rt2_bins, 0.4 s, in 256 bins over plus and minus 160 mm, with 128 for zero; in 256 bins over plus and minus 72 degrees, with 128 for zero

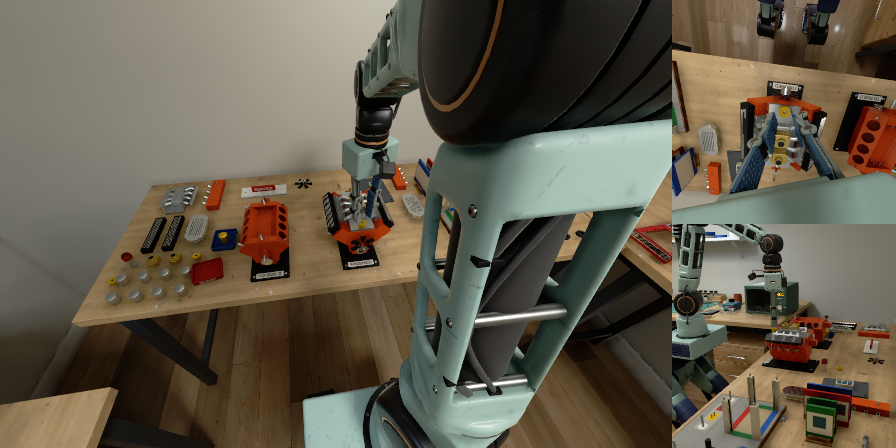R 436 -11 979, -1 0 -100, -38 92 0, 27. Base. Camera 0 123 1392, 70 -11 -71, -15 -99 0

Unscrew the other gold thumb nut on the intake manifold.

0 127 128 113 128 128 128 206 128 128 128
